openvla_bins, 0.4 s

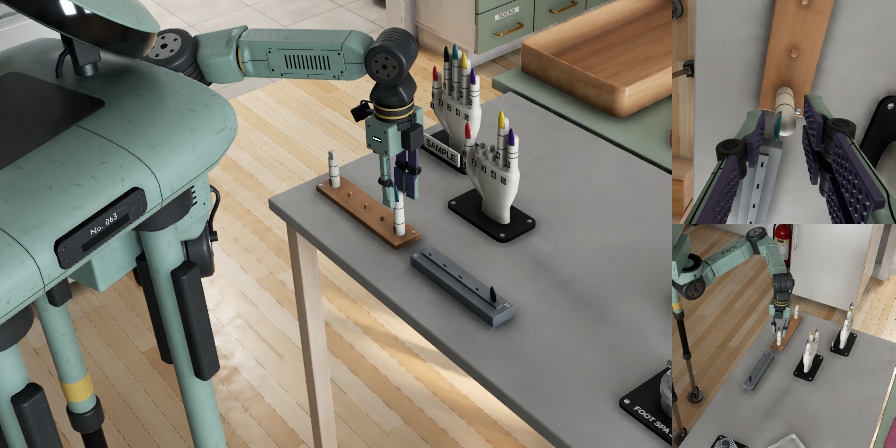R 102 -54 1656, 7 81 59, 69 -47 56, 31. Base. Camera 1034, -7 -81 -59

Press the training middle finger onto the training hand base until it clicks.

128 136 134 127 124 127 55 128 128 128
